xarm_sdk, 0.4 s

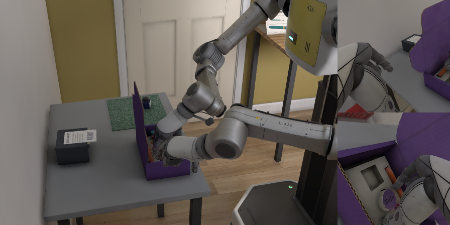R 633 72 51, 11 -29 -95, 94 35 0, 33, tips 13 18 134, 16 88 136, 7 47 79, -11 43 70. L 652 327 184, 3 -42 -91, -89 40 -21, 64, tips 10 5 134, 17 -104 136, 7 -47 80, -11 -43 72. Base. Camera 870 1214 898, -18 -84 -52, -98 22 0
right.set_servo_cartesian([632.5, 72.0, 51.4, 179.9, 18.1, 110.6])
right.set_gripper_position(270)
right.move_thumb(13.3, 18.3, 133.9)
right.move_index(16.5, 88.1, 135.6)
right.move_middle(6.9, 46.7, 79.1)
right.move_ring(-10.6, 43.2, 70.3)
left.set_servo_cartesian([651.8, 326.7, 184.4, -167.1, -21.5, -118.7])
left.set_gripper_position(522)
left.move_thumb(9.6, 4.5, 134.1)
left.move_index(16.5, -103.8, 136.0)
left.move_middle(7.1, -46.9, 79.9)
left.move_ring(-10.6, -43.2, 71.6)
base.move(0.0, 0.0, 0.0)

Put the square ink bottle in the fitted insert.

right.set_servo_cartesian([632.4, 29.7, 89.4, 176.8, 18.3, 108.2])
right.set_gripper_position(248)
right.move_thumb(13.0, 18.2, 133.9)
right.move_index(16.5, 84.0, 135.6)
right.move_middle(6.9, 46.6, 80.1)
right.move_ring(-10.6, 43.4, 71.2)
left.set_servo_cartesian([651.7, 326.7, 184.5, -167.1, -21.5, -118.7])
left.set_gripper_position(341)
left.move_thumb(12.6, -11.0, 134.2)
left.move_index(16.6, -87.2, 135.8)
left.move_middle(7.1, -46.9, 79.8)
left.move_ring(-10.4, -42.4, 72.3)
base.move(-0.1, 0.1, 0.0)
